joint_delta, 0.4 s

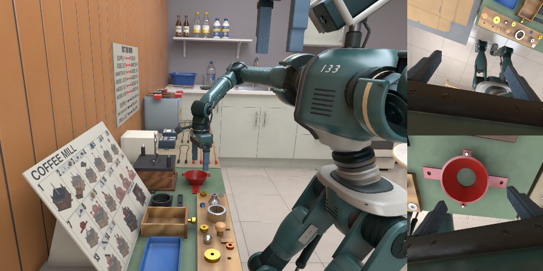R joints 98 67 -122 117 -99 66 38, 373 -309 839, 0 0 -100, 22 -98 0, 105. L joints 145 53 -104 100 -51 113 -128, 349 261 1249, 0 0 -100, 0 -100 0, 110. Torso joints 388. Base. Camera 533 688 1224, -16 -95 -26, -99 16 3

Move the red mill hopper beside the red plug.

R478445511466506486526500 B500500500
